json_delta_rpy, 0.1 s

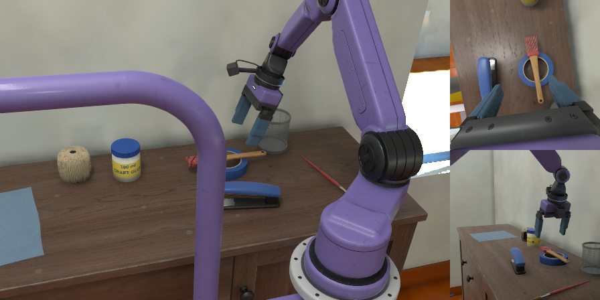R 522 -28 127, 1 33 -94, 100 0 1, 94. Camera -493 379 754, 80 -28 -53, -30 -95 5

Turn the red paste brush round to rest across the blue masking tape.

{"arm": {"position": {"x": -2.6, "y": -0.7, "z": 2.5}}}
